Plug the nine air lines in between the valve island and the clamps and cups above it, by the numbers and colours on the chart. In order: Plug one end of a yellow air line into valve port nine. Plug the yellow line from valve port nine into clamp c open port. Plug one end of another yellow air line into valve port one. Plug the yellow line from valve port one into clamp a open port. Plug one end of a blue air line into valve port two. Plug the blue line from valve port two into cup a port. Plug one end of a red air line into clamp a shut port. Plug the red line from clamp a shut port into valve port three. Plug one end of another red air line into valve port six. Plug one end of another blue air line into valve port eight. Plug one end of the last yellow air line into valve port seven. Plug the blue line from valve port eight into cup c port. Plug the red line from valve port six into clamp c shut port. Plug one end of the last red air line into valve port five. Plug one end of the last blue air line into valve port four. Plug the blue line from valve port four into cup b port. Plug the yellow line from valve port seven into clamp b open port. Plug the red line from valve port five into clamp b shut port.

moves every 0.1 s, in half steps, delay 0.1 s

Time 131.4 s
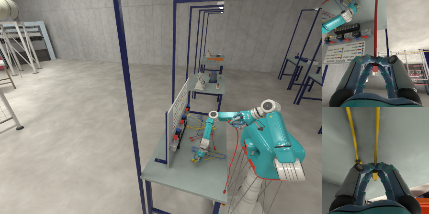C529 R585799520478597490465482408012t500490623i507500624m500516623r482500623e628715582 L608640444443573537505548412012t500509621i509500622m500483623r483500623e644652372

hold
Rm500470478
hold
hold
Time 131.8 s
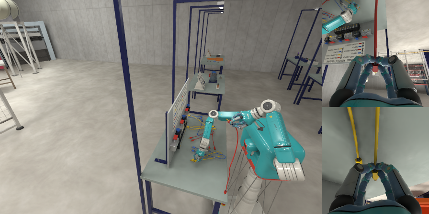C529 R585799520478597490465482408012t500490623i507500624m500516623r482500623e628713581 L608640444443573537505548412012t500509621i509500622m500483623r483500623e644652372

hold
R491484500500506500500
R478470500500512500500
R459448497500520500500
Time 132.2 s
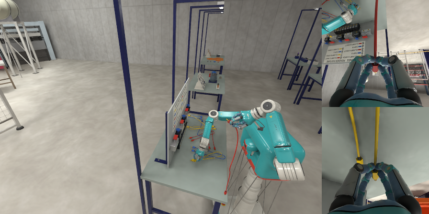C529 R583797520478597491462482409012t500490623i507500624m500516623r482500623e628713581 L608640444443573537505548412012t500509621i509500622m500483623r483500623e644652372

R444430496501528498500
R431418498501532498500
R428418504501536498500
R431432525501536498500
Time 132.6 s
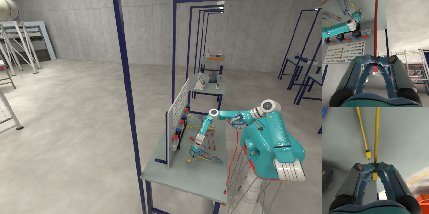C529 R570783520477597496444484419012t500491623i508500624m500516623r482500623e625707576 L608640444443573537505548412012t500509621i509500622m500483623r483500623e644652372

R441454548499536497500
R455480574499536497500e503492508
R472504589501536498500e508500524
R499528589500536500500e512510542
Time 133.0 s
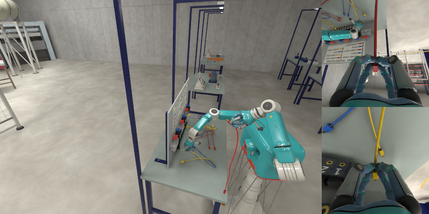C529 R558776534479598503422485440012t500491623i508500624m500516623r482500623e625704575 L608640444443573537505548412012t500509621i509500622m500483623r483500623e644652372

R524546584500534500500
R538556578501528498500
R539556568499520497500
R522548554
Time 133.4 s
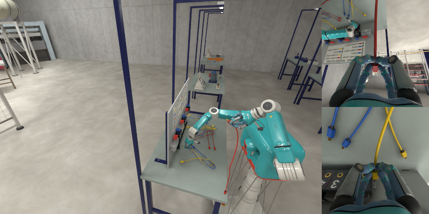C529 R563786549481598507411486456012t500491623i508500624m500516623r482500623e628707584 L608640444443573537505548412012t500509621i509500622m500483623r483500623e644652372

R500534538
R487518525
R486506511500500500500
R490500502
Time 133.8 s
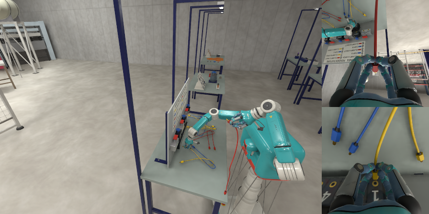C529 R563793557482598507410486458012t500491623i508500624m500516623r482500623e630712588 L608640444443573537505548412012t500509621i509500622m500483623r483500623e644652372

R498498499
hold
hold
R496496503
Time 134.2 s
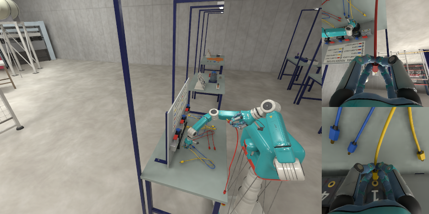C529 R562793557482598507410486458012t500491623i508500624m500516623r482500623e630712587 L608640444443573537505548412012t500509621i509500622m500483623r483500623e644652372

R493496505499500497500
R487496507498500495500
R485496508
R483496507499498497500
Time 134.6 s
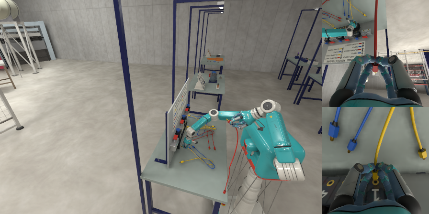C529 R560793558484599506410488459012t500491623i508500624m500516623r482500623e629713585 L608640444443573537505548412012t500509621i509500622m500483623r483500623e644652372

R486496506
R488496505500500500500
R491498504t500525482i466500470m500468476r533500476
Rt500527479i463500465m500465472r536500472
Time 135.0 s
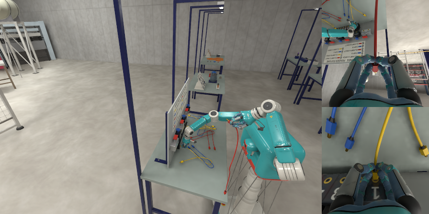C529 R557793559485599506410489458012t500491623i508500624m500516623r482500623e628714582 L608640444443573537504548412012t500509621i509500622m500483623r483500623e644652372

Rt500529476i461500459m500463467r539500467
Rt500530475i460500457m500462465r540500465
hold
R499498502
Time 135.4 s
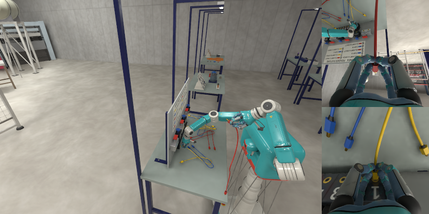C529 R557793559485599506410489458011t500491623i508500624m500516623r482500623e628715582 L608640444443573537504548412012t500509621i509500622m500483623r483500623e644652372

R491498504
R483496507
R478496509
R471496512
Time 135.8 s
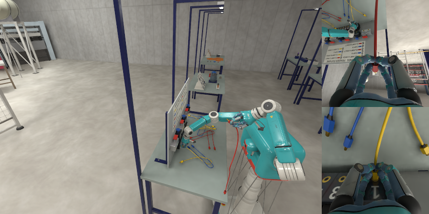C529 R556793560486599506410489458011t500491623i508500624m500516622r482500623e628715580 L609640444443573537504548412012t500509621i509500622m500483623r483500623e644652372

R474496511
hold
hold
R480496508
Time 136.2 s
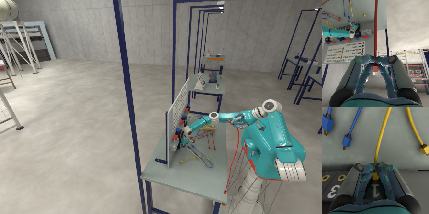C529 R555793560486599505410490458011t500491623i508500624m500515622r482500623e627717577 L609640443443573537504548412012t500509621i509500622m500483623r483500623e644652372

R494496504
R507496499
R508496497e503486515
hold
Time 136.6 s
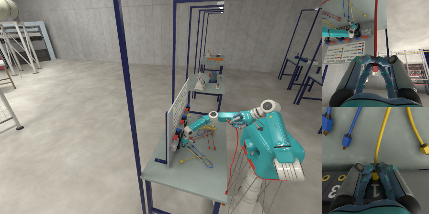C529 R555793560485599506410488458011t500491623i507500623m500516622r482500623e628716580 L607640444443573537505548412012t500509621i509500622m500483623r483500623e644652372

R508496497
hold
hold
R505496498t500523482i467500469m500467474r535500474
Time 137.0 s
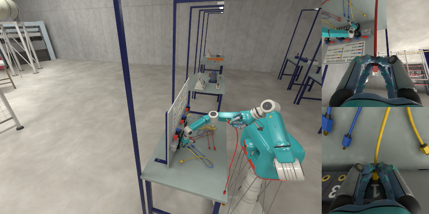C529 R555793560485599506410488458011t500491623i507500623m500516622r482500623e628714580 L608640444443573537505548412012t500509621i509500622m500483623r483500623e644652372

R504496500t500505494i489500489m500485491r517500490
Rt500488500i512500499m500505500r497500499
Rt500484501i517500500m500509501r493500501
Rt500483502i518500501m500510501r492500501
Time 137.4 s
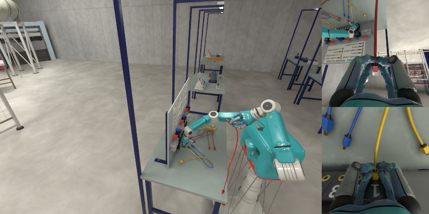C529 R555792560485599506410488458018t500486622i512500622m500518622r481500622e628715580 L608640444443573537505548412012t500509621i509500622m500483623r483500623e644652372

Rt500491501i512500501m500509501r493500501
Rt500498500i504500500m500504500r497500500
Rt500502500r500500499
Ri499500500r501500500
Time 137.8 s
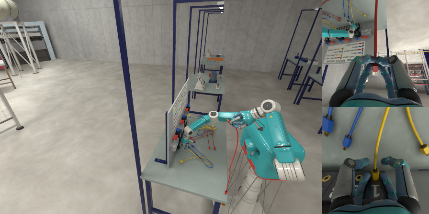C529 R555793560485599506410489458038t500474623i526500623m500526623r474500623e628714580 L608640444443573537505548412012t500509621i509500622m500483623r483500623e644652372

hold
hold
hold
Rm500500501
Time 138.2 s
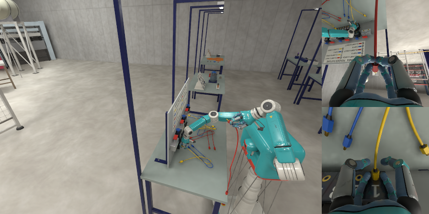C529 R555793560485599506410489458036t500476623i525500623m500526623r475500623e628714580 L608640444443573537505548412012t500509621i509500622m500483623r483500623e644652372

hold
Rm500499500
Rm500499500
hold
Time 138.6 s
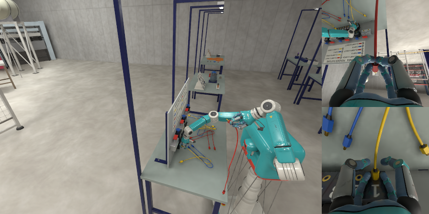C529 R555792560485599506410489458036t500476623i525500623m500525624r475500623e628714580 L608640444443573537505548412012t500509621i509500622m500483623r483500623e644652372

Rm500499500
hold
hold
hold
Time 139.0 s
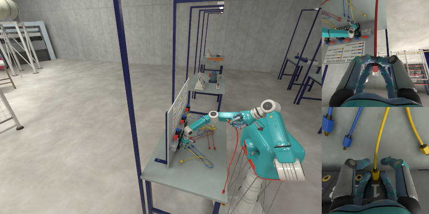C529 R555792560485599506410489458035t500476623i525500623m500525623r475500623e628714580 L608640444443573537505548412012t500509621i509500622m500483623r483500623e644652372

hold
hold
Rm500500499
hold
